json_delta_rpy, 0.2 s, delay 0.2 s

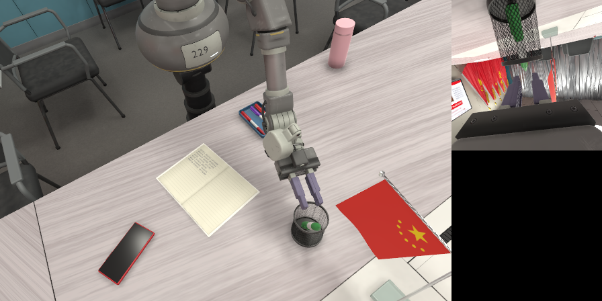R 759 -66 138, 92 -32 -23, 33 94 0, 25. Camera 955 -345 762, -56 25 -79, 53 84 -11

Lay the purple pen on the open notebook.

{"arm": {"position": {"x": -45.1, "y": 15.4, "z": -1.5}, "rotation": {"roll": 2.8, "pitch": 6.0, "yaw": 3.3}, "grip": 0.20}}
